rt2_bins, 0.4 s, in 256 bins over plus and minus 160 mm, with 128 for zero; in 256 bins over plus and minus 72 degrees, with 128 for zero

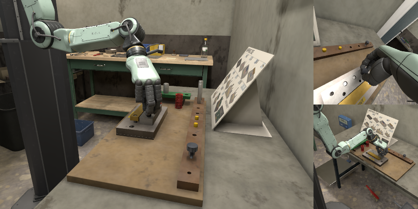R 495 341 94, 1 1 -100, 100 -9 0, 12, tips 13 39 147, 34 68 149, 9 73 150, -13 51 68. Base. Camera 1065 107 321, -86 39 -33, 41 91 2

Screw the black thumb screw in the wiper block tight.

0 128 128 129 128 128 119 254 130 129 128 128 128 128 128 127 127 128 128 128 128 128 128
